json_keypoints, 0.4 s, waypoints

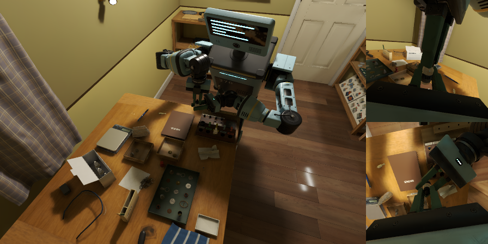R 516 -89 228, 0 0 -100, -25 97 0, 16. L 525 -97 192, 72 -69 0, -69 -72 -2, 22. Base. Camera 1201 190 843, -61 -32 -72, -46 89 0
{"right": {"points": [516.6, -88.6, 347.6, 520.7, -106.1, 227.6, 511.8, -71.1, 227.6]}, "left": {"points": [438.9, -14.2, 191.8, 510.8, -112.6, 192.0, 539.9, -82.4, 192.8]}, "base": [0.0, 0.0, 0.000]}

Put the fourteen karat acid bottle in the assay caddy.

{"right": {"points": [517.0, -89.4, 347.4, 510.6, -98.0, 227.5, 522.3, -81.8, 227.4]}, "left": {"points": [438.3, -14.4, 192.5, 513.7, -109.2, 192.6, 536.0, -85.9, 193.1]}, "base": [0.0, 0.2, 0.000]}
